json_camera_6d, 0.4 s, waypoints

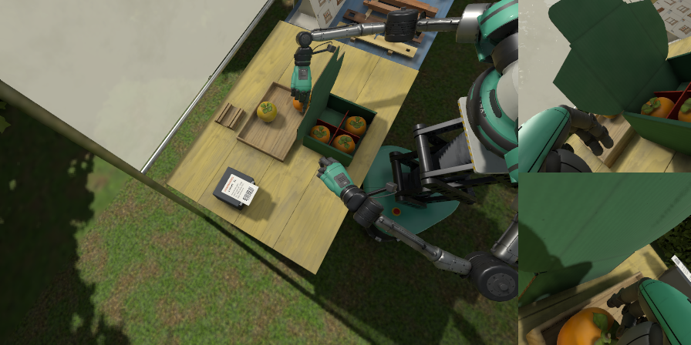R 179 -297 1097, 4 42 90, -3 91 -42, 65, tips 14 -8 124, 15 101 125, 6 43 74, -10 40 66, -21 39 59. L 232 -1 907, -11 -4 99, 47 88 9, 40, tips 15 -19 125, 24 -74 125, 6 -74 125, -10 -40 66, -22 -39 59. Base. Camera 1809, -10 -33 -94
{"right": {"position": [0.179, -0.297, 1.097], "rotation": [0.999, 0.009, -0.051, -0.029, 0.906, -0.423], "gripper": 0.065, "thumb": [0.014, -0.008, 0.124], "index": [0.015, 0.101, 0.125], "middle": [0.006, 0.043, 0.074], "ring": [-0.010, 0.040, 0.066], "little": [-0.021, 0.039, 0.059]}, "left": {"position": [0.232, -0.001, 0.907], "rotation": [0.875, -0.478, 0.078, 0.471, 0.877, 0.090], "gripper": 0.040, "thumb": [0.015, -0.019, 0.125], "index": [0.024, -0.074, 0.125], "middle": [0.006, -0.074, 0.125], "ring": [-0.010, -0.040, 0.066], "little": [-0.022, -0.039, 0.059]}, "base": [0.000, 0.000, 0.000]}

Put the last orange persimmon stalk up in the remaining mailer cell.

{"right": {"position": [0.179, -0.296, 1.102], "rotation": [0.998, 0.007, -0.058, -0.031, 0.905, -0.424], "gripper": 0.065, "thumb": [0.014, -0.006, 0.125], "index": [0.015, 0.099, 0.125], "middle": [0.006, 0.043, 0.074], "ring": [-0.010, 0.040, 0.065], "little": [-0.021, 0.039, 0.059]}, "left": {"position": [0.232, -0.001, 0.907], "rotation": [0.875, -0.478, 0.078, 0.471, 0.877, 0.090], "gripper": 0.040, "thumb": [0.015, -0.020, 0.124], "index": [0.024, -0.074, 0.125], "middle": [0.006, -0.075, 0.125], "ring": [-0.010, -0.040, 0.066], "little": [-0.021, -0.039, 0.059]}, "base": [0.000, 0.000, 0.000]}
